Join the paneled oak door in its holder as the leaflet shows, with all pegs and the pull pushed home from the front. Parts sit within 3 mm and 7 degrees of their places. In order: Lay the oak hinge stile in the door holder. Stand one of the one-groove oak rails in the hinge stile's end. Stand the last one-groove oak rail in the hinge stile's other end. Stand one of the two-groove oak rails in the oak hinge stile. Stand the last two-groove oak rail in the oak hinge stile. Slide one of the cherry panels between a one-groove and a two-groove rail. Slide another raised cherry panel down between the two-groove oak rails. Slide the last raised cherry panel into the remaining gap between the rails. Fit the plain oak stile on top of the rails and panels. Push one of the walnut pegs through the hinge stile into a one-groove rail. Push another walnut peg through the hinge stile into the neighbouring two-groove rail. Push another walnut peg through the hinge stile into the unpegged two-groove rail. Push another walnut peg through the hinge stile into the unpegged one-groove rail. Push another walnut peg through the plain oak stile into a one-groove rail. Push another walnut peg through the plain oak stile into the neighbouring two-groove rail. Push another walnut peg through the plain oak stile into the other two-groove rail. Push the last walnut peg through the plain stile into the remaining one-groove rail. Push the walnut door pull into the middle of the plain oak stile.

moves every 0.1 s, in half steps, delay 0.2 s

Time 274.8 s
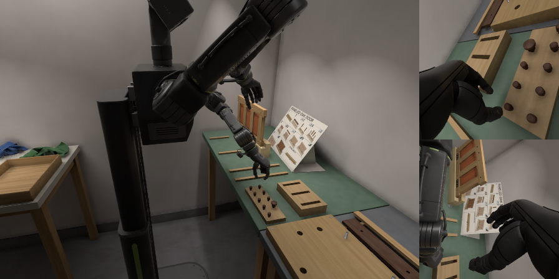C523 R544554470530595496540491591063t513502604i518577605m503577605r489577602l477578590e535481383 L560641467500600500407500536014t512479604i513442605m505464562r492466555l482467550e507568538

L498504499
hold
hold
hold
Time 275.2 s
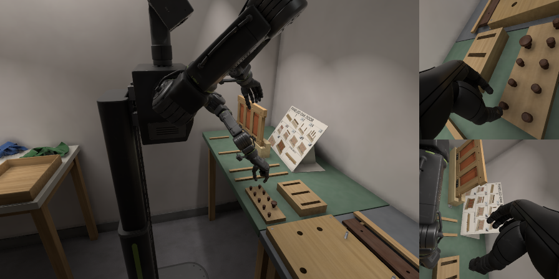C523 R544554470530595496540491591063t513502604i518577605m503577605r489577602l477578590e536481383 L560643467500600500407500537014t512479604i513442605m505464562r492466555l482467550e507569537

hold
hold
L499500502
L500500503
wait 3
L497504500
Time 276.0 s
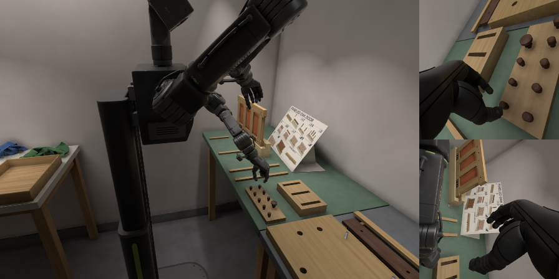C523 R544554470530595496540491591063t513502604i518577605m503577605r489577602l477578590e536481383 L560643467500600500407500537014t512479604i513442605m505464562r492466555l482467550e507569538

L497512500
L497526500
L499534502498500499500
L499534502
L497528500
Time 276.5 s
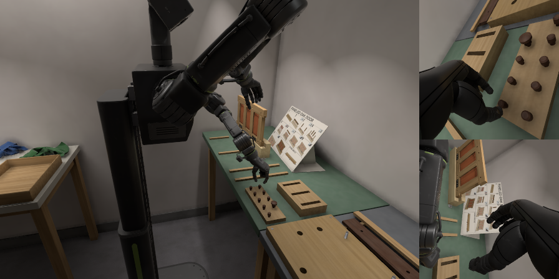C523 R544554470530595496540491591063t513502604i518577605m503577605r489577602l477578590e536481383 L560646467500600500407500537014t512479604i513442605m505464562r492466555l482467550e506570537

hold
hold
L498502499
Lt500497500i500503500
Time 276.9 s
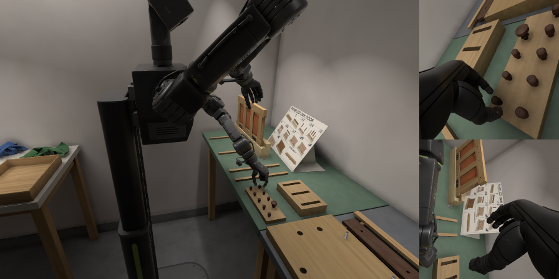C523 R544554470530595496540491591063t513502604i518577605m503577605r489577602l477578590e536481383 L560650468500600499407501537014t512479604i513442605m505464562r492466555l482467550e506573536

Lt500495500i500505500
Li500505500
Lt500496500i500506500
Lt500496500i500506500
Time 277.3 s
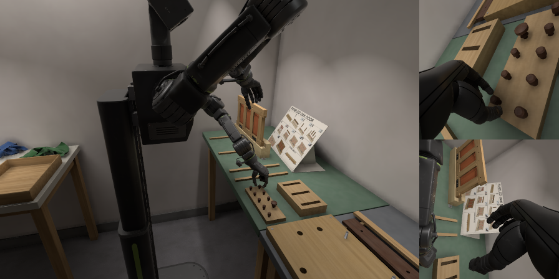C523 R544554470530595496540491591063t513502604i518577605m503577605r489577602l477578590e536481383 L560650468501600499407501537009t512476604i513445606m505464562r492466555l482467550e506573536

Lt500496500i501506500
Lt500496500i501506500
Lt501498499i501504498
Lt501493498i501508497m500500499r500500499l500500499
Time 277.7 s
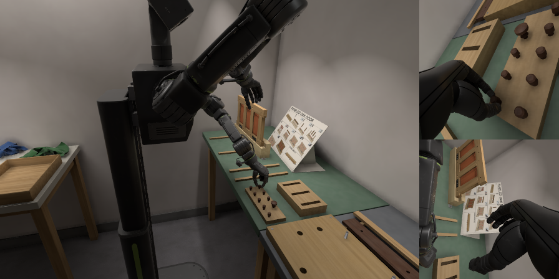C523 R544554470530595496540491591063t513502604i518577605m503577605r489577602l477578590e536481383 L560650468501600499407501537004t513473605i513450606m505464562r492466555l482467550e506573536

Lt501488496i502512495m500500497r500500497l501500498
hold
Lt501487496i502512496m500500497l501500498
Lt501488496m500500497r500500498l501500498
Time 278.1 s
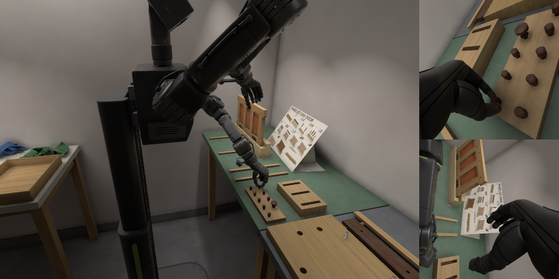C523 R544554470530595496540491591063t513502604i518577605m503577605r489577602l477578590e536481383 L560650468501600499407501537002t513473604i513452605m505463560r492466554l482467549e506573536

Lr500500498
Lm500500497r500500498l500500498
hold
Lm500500497r500500498l500500498
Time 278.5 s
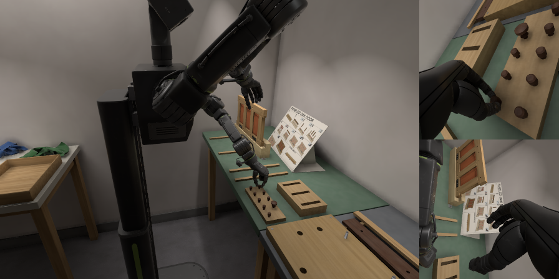C523 R544554470530595496540491591063t513502604i518577605m503577605r489577602l477578590e536481383 L560650468501600499407501537002t513472604i513452606m505463557r492466551l483467547e506573536

L497496500
L497490500
L498482499m500499498r500499498l500499498
L498474499
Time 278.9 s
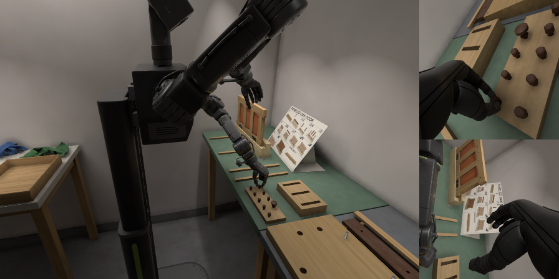C523 R544554470530595496540491591063t513502604i518577605m503577605r489577602l477578590e536481383 L560650468501600499407501537002t513472604i513452606m505463554r492467549l482467545e505573536

L498468499
L497466500e508478509
L498466506504502498500r499499499l500499500
L497472520509506494500
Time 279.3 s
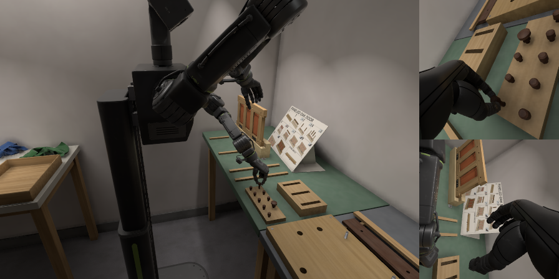C523 R544554470530595496540491591063t513502604i518577605m503577605r489577602l477578590e536481383 L560645468501600499407501537002t513472604i513452606m505462553r492466548l482466543e506570537

L495478536517512488500
L496486552523518482500
L495492564528522479500
L496494572532526477500
